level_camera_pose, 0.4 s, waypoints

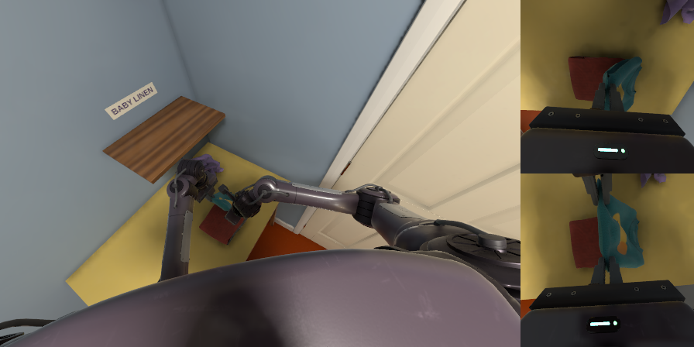R -109 675 263, -35 91 24, 52 -3 85, 7. L -211 674 323, 7 100 0, 52 -3 85, 8. Base. Camera 843, 0 83 55, 100 0 0
R473669316465591524552497585007 L447669331507600500552497585008 B500500500

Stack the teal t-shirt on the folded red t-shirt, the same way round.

R465685302471589534551484585008 L439685317513599510551485585007
